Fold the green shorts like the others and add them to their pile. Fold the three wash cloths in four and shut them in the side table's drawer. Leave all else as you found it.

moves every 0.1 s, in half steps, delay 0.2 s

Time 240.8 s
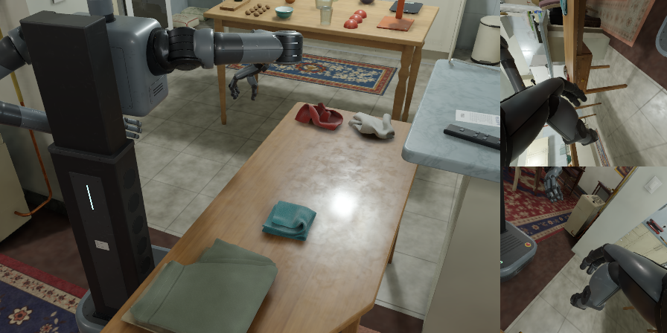C534 R495696662500600500404500529053t516512624i527582624m506582624r484582621e526618574 L386715623524564573405500531062t517492624i527414625m506414625r484414621e290640550

B551500498
B556500497
B562500500
B565500502
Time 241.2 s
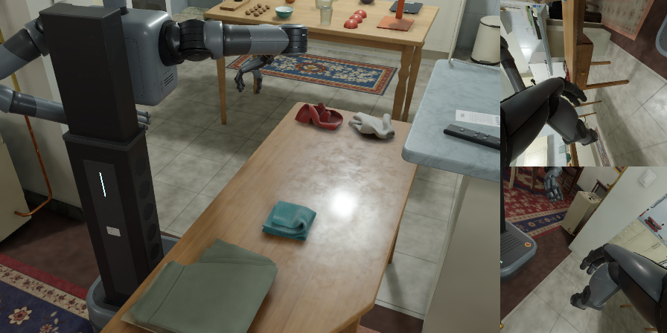C534 R500697680499600499404500529053t516512624i527582624m506582624r484582621e532618591 L392715641524565573405500531062t517492624i527414625m506414625r484414621e295640568

B569500501
B570500501
B570500501
B570500501
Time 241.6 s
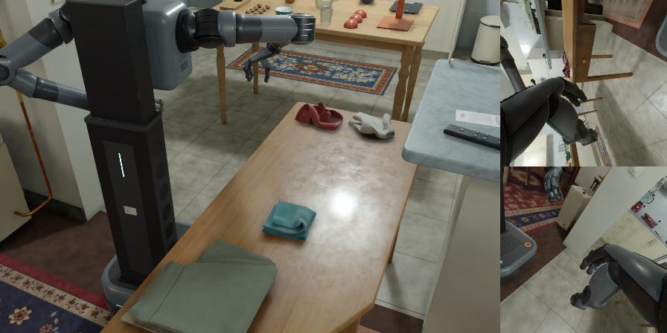C534 R509697707499600499404500529053t516512624i527582624m506582624r484582621e541618617 L400715668524565573405500531062t517492624i527414625m506414625r484414621e304640595

B567500501
B564500501
B560500501
B554500501
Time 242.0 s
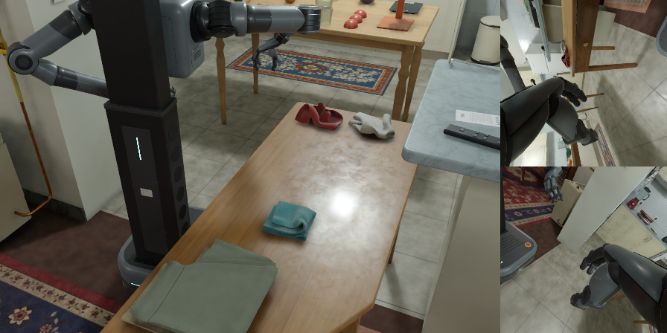C534 R517695733500600500404500528053t516512624i527582624m506582624r484582621e549619648 L409715694524564573405500530062t517492624i527414625m506414625r484414621e312641625

B547500500
B539500500
B531500500
B522500500
